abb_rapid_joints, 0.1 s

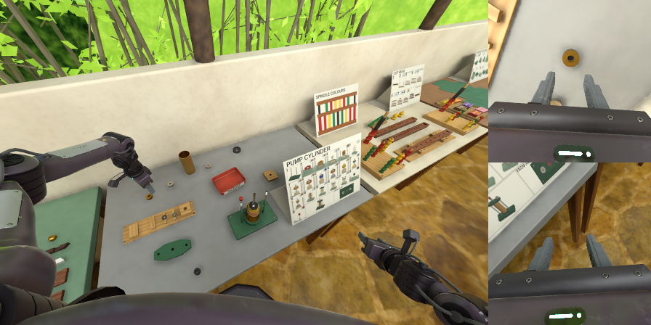R joints 62 101 -123 126 19 -34 -94, 368 -422 98, 68 -18 -71, -25 -97 0, 50. L joints 83 55 -115 56 -61 13 66, 514 503 57, 0 0 -100, 50 87 0, 43. Torso joints 821. Base. Camera 133 8 711, 67 7 -74, 10 -99 0
T_ROB_R: MoveAbsJ [62.3,101.3,-123.3,126.0,18.9,-33.9,-93.9], vmax, fine, tool0;
T_ROB_R: g_MoveTo 49.8;
T_ROB_L: MoveAbsJ [82.7,54.7,-115.1,56.0,-61.1,12.9,65.8], vmax, fine, tool0;
T_ROB_L: g_MoveTo 43.2;
Set_torso [821.3];
Set_base [0.0,0.0,0.0];

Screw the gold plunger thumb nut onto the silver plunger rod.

T_ROB_R: MoveAbsJ [61.8,100.7,-123.6,126.4,20.4,-33.9,-95.1], vmax, fine, tool0;
T_ROB_L: MoveAbsJ [82.0,55.2,-115.1,56.3,-60.4,12.8,65.7], vmax, fine, tool0;
